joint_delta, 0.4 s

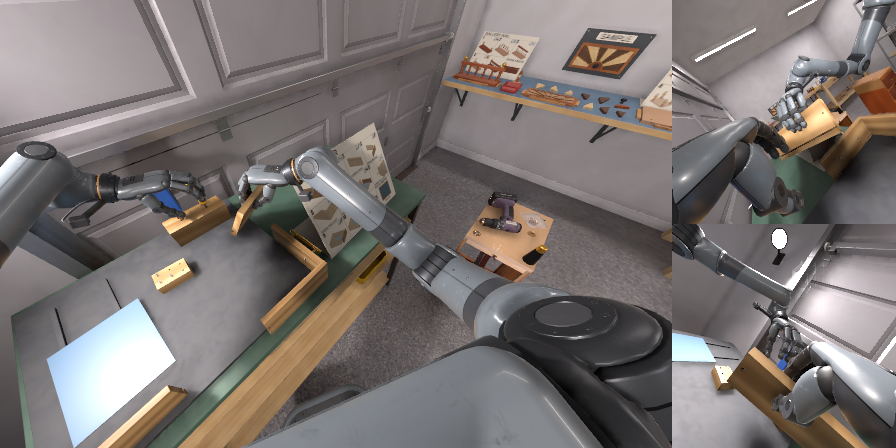R joints 35 24 -25 100 72 -56 -23, 611 43 227, 12 51 -85, 38 77 51, 8, tips 17 34 123, 25 59 125, 6 58 125, -13 57 121. L joints 54 55 -37 66 132 -74 -72, 650 195 231, 4 -49 -87, -13 86 -49, 57, tips 17 -11 124, 27 -83 125, 6 -86 125, -16 -85 121. Torso joints 724. Base. Camera 124 -26 636, 62 -22 -75, -33 -94 0

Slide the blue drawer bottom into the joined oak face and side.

R516469430516185451814492t507544474i498473486m500485492r501493497 L473602453551409524557493t500499500i500503500m500505500r500505500 B500500500
